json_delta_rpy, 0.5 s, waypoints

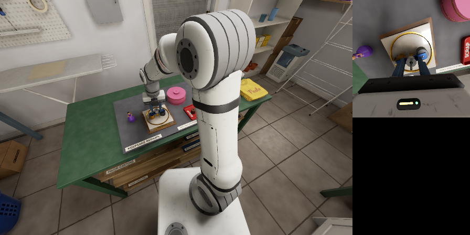R 468 225 95, -1 0 -100, 16 -99 0, 35. Camera -1 145 603, 62 -5 -78, -7 -100 0

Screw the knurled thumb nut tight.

{"arm": {"position": {"x": 0.0, "y": -0.8, "z": 0.7}, "rotation": {"roll": -0.2, "pitch": 0.0, "yaw": 6.8}, "grip": 0.00}}
